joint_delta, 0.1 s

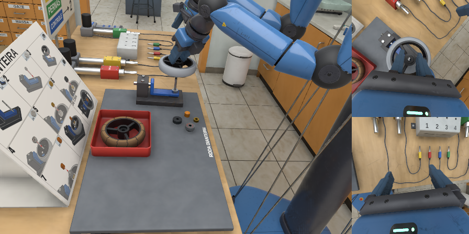R joints 29 1 112 0 -86 142, 474 -430 162, 40 -22 -89, 10 -96 28, 94. L joints -38 17 91 11 -78 159, 501 -165 173, 27 -46 -85, -86 -51 0, 33. Torso joints 830. Camera 617 651 532, -13 -80 -59, -99 9 10

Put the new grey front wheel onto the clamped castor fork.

R500500501500500500500 L501499495501505498467
